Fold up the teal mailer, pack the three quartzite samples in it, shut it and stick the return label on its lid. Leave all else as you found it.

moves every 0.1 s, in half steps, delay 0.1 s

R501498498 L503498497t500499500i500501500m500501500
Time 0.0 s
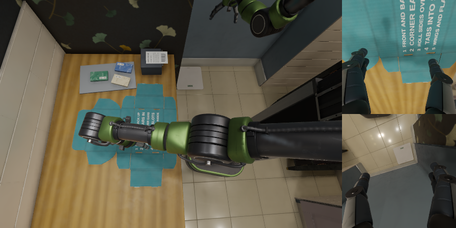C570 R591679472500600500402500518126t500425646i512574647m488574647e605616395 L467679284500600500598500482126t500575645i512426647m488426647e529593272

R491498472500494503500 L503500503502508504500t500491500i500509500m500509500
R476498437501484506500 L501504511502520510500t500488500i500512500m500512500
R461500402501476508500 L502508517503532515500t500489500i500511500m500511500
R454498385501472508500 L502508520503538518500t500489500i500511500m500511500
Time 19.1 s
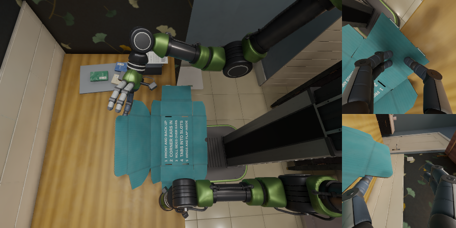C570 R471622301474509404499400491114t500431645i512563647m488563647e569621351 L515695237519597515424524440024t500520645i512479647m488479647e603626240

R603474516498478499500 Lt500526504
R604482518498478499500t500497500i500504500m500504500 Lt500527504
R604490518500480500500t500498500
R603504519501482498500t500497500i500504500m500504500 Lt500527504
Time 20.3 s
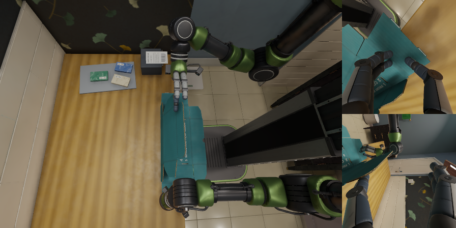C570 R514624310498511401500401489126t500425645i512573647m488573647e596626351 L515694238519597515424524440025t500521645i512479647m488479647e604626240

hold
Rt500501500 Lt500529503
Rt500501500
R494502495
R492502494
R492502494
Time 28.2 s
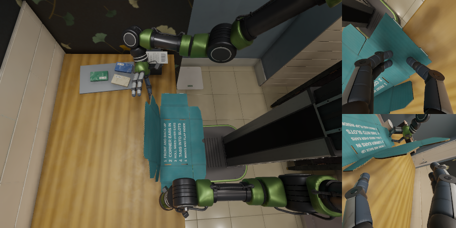C570 R486661338506530405474408470126t500425646i512573647m488573647e558616362 L515693238519597515424525440037t500533647i512479647m488479647e604626240

R620502507512496533500t500505502i500498501m500498501 L504482495t500518502
R626508491517498529500t500502500i500498500m500498500 L506474499t500510501
R618516469525504523500t500505501i500496501m500496501 L507474523503486503500t500498500
R603524450533510516500t500500498i500499499m500499499 L511482550502472507500t500481498
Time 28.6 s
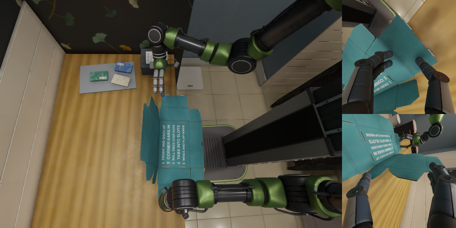C570 R504663337501539408488409461124t500429647i512570647m488570647e584625356 L515690239519597516425525439049t500545649i512479647m488479647e604626240

R592530438540516512500t500503501i500498501m500498501 L513490570501462511500t500479497
R587532434539520509500t500511503i500492502m500492502 L511496576501458514500t500484497
R583532436533524506500t500501500i500499500m500499500 L509496577501456514500t500492498
R579530438523528506500t500506501i500495501m500495501 L511498578503456513500
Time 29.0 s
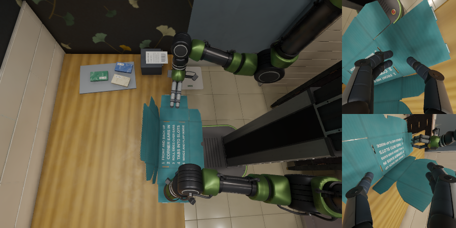C570 R519668327489558420488419443113t500436648i512565649m488565649e608626349 L517688251508598520440521423028t500524646i512479647m488479647e608626240

R575526440511534506500t500496497i500502498m500502498 L509498577501456511500
R574524441498540506500t500499498i500500498m500500498 L507498578502458507500
R572522443491544505500t500500498i500500498m500500498 L502500574501458498500
R575522445487546507500t500503499i500497499m500497499 L496500569502460488500
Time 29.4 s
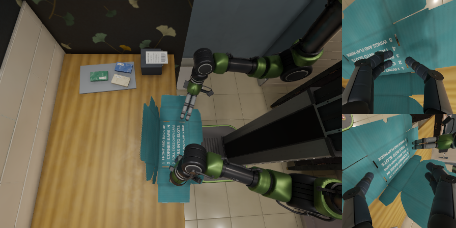C570 R530673317470560426478420444114t500434646i512565647m488565647e629621352 L517688264498598521460519410027t500523646i512479647m488479647e607626240

R584526450482544509500t500504500i500496500m500496500 L493502566502460481500
R594530458481538510500t500505500i500495500m500495500 L491502562502462478500
R593532468483532512500t500505500i500495500m500495500 L491502555501466480500
R585530474484526510500t500505501i500496501m500496501 L492500548500470482500
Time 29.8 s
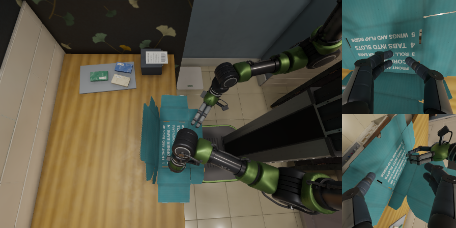C570 R544677309450551430471414458102t500440646i512560647m488560647e647612365 L516689275504597522483523404027t500523646i512479647m488479647e596626244

R576528479487522510500t500501500i500498500m500498500 L493502543501474483500
R554518484489516507500t500505501i500496501m500496501 L496512540501476483500
R530510491t500500499i500499500m500499500 L495526537501476486500
R511502496496504502500t500503500i500497500m500497500 L496532527500482490500
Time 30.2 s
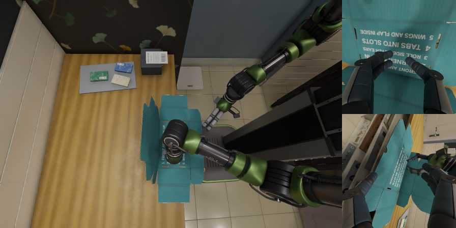C570 R554681306441544433471410467095t500444646i512556647m488556647e646606384 L515691283510597524502524403027t500523646i512479647m488479647e587624249

Rt500498499i500501499m500501499 L499530514
L502526504
L503522500
Ri500501500m500501500 L501520498
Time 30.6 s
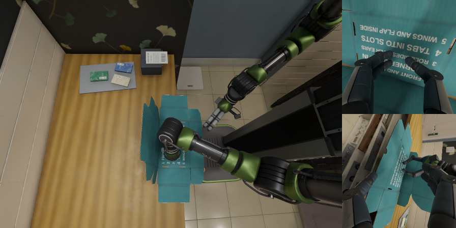C570 R555681306441544433471410467097t500442645i512557646m488557646e646606385 L515694284511596524505523403025t500521645i512479647m488479647e584623250

L502524501
L500524503
hold
L502522504504500498500t500505503
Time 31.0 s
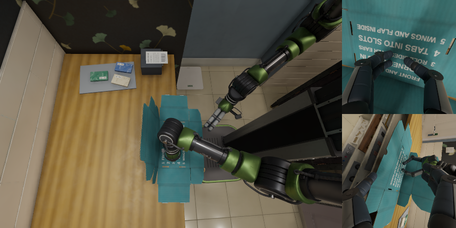C570 R555681306440544433471410467098t500442645i512557646m488557646e646606385 L515695283511597523506522403022t500518643i512479647m488479647e584623251

Lt500506504
Lt500507504
Lt500508505
hold
L501522506t500509505
R497500503 Lt500510505
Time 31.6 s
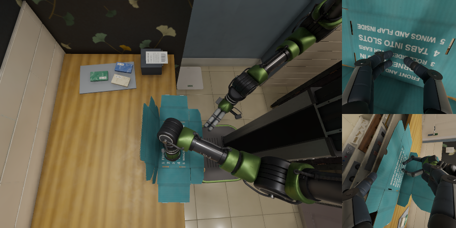C570 R555681306440544433471410467098t500442645i512557646m488557646e646606385 L515695283510597523506522403023t500519644i512479647m488479647e584623251

hold
Lt500511504
R496500502 Lt500511504
Lt500511504
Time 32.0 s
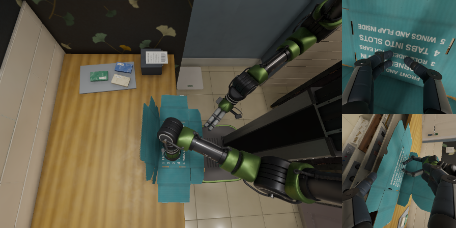C570 R555681307440544433471410467098t500442645i512557646m488557646e647606384 L514695283511597523506522403024t500520645i512479647m488479647e583623251

Lt500512504
hold
R497508497499502502500t500501500i500498500m500498500 Lt500513504
R496528492496506505500
R497548485491510508500t500502500i500499500m500499500 Lt500513504
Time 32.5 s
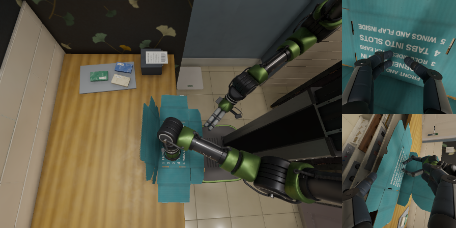C570 R555681306440543433471410468097t500443645i512557646m488557646e645606386 L514694284510597523506522403024t500520645i512479647m488479647e583623251

R498560480488512511500i500498500m500498500 Lt500514504
R493558477488510511500i500499500m500499500
R469542475492506507500t500507501i500495501m500495501 L502526501
R448520476t500504500i500495500m500495500 Lt500514504
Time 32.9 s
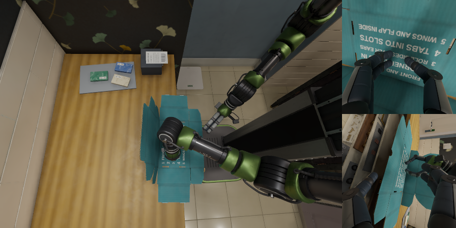C570 R555691303433535434475406475094t500444645i512555646m488555646e634610391 L514694284511597523506522403025t500521645i512479647m488479647e583623251

R441494481502502501500t500507500i500494500m500494500
R450472485503500503500t500501500i500500499m500500499
R468452492508496506500t500503500i500497500m500497500 Lt500514504
R477438497510494510500t500511500i500492500m500492500
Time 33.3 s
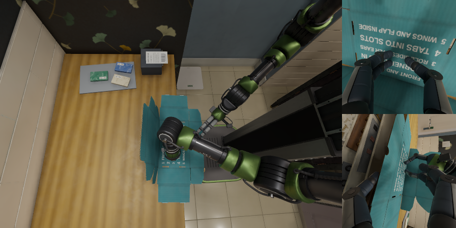C570 R546688300432534435477406474084t500449645i512550646m488550646e636613383 L514694284510597523506522403025t500521645i512479647m488479647e583623251

R476438501511494512500t500521499i500485500m500485500 Lt500515504
R469444506511494512500i500487500m500487500
R462458508511494512500t500523497i500488499m500488499 Lt500515504
R460470508512496510500t500499500i500506500m500506500
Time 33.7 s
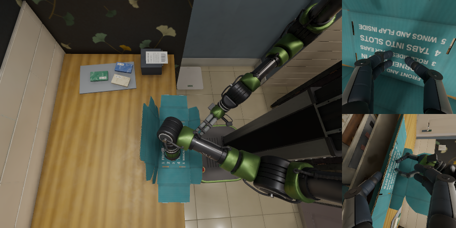C570 R543680301433534435483407468060t500459645i512537646m488537646e639612382 L514694284510597523506522403025t500521645i512479647m488479647e583623251

R457480509511496509500t500496500i500505500m500505500 Lt500516504
R453490511511496509500t500496501i500503501m500503501
R450498511510496510500i500499500m500499500
R446506510510496510500i500499500m500499500
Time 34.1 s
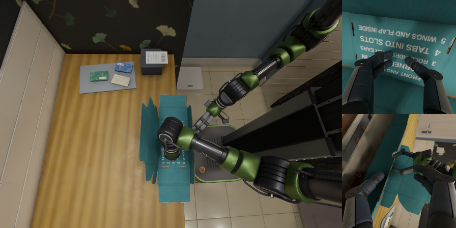C570 R537676302433535435489408462064t500458645i512539647m488539647e640613376 L514694284510597523506523403025t500521645i512479647m488479647e583623251

R441516509507496508500t500508499i500495499m500495499
R442526507506498505500t500517497i500487498m500487498 Lt500517504
R458530504t500525494i500481497m500481497
R476530501502500501500t500497501i500502501m500502501
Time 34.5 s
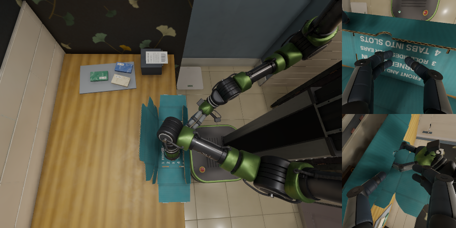C570 R528679304432534435494409459043t500471644i512531645m488531645e637617369 L514694284510597523506523403025t500521645i512479647m488479647e583623251

R490530500t500486504
R496530499t500479505 Lt500518504
R498532499t500483502
R500534500t500481502
